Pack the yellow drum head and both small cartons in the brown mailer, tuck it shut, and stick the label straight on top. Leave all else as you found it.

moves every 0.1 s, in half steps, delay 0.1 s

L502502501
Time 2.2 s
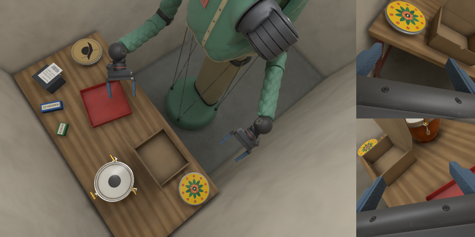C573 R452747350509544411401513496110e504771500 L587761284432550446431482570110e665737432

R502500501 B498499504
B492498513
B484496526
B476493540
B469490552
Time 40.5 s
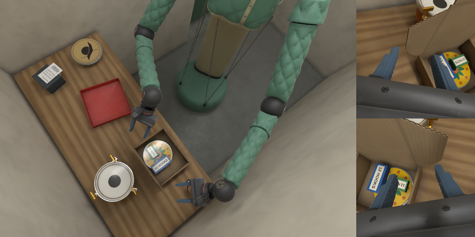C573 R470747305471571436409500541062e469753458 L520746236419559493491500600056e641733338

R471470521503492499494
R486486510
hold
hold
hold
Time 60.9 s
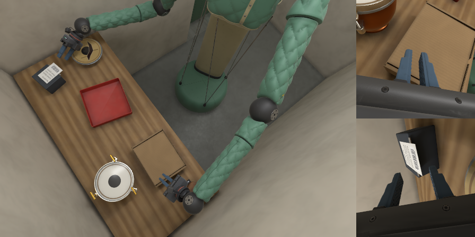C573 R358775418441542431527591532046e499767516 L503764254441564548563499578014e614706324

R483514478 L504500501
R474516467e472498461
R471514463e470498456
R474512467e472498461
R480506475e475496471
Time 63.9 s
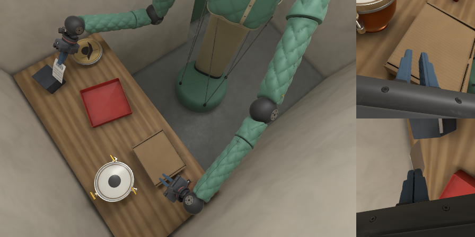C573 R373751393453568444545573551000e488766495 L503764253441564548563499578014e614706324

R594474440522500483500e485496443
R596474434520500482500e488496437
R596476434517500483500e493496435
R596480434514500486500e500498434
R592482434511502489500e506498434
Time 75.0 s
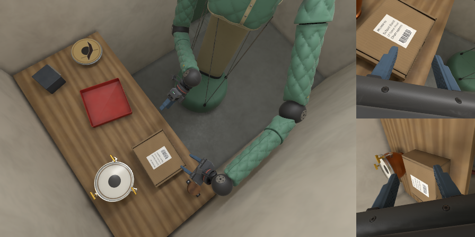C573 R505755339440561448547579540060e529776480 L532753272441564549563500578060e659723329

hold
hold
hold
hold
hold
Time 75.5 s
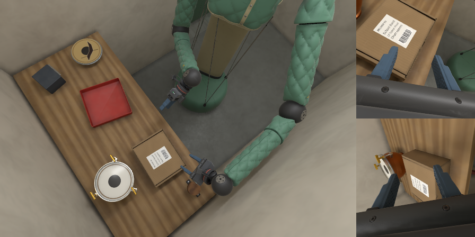C573 R505755339440561448547579540060e529776480 L532753272441564549563500578060e659723329

done
